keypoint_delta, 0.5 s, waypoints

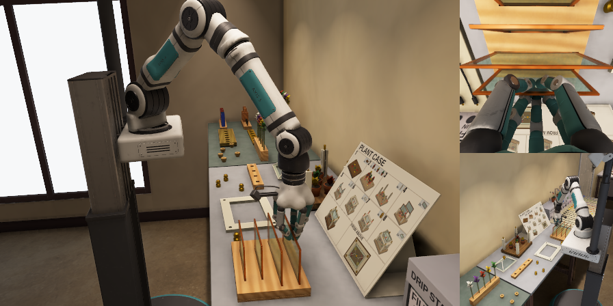R 145 499 818, 0 100 0, 77 0 64, 6, tips 0 -16 146, 13 -6 146, 6 7 150, -4 6 151, -8 -4 151. Base. Camera 1430, -1 31 95, 100 5 0

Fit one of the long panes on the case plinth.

R501472500465501474534501530t500534473i459516458m473464447r531457445l545517445 B501500500
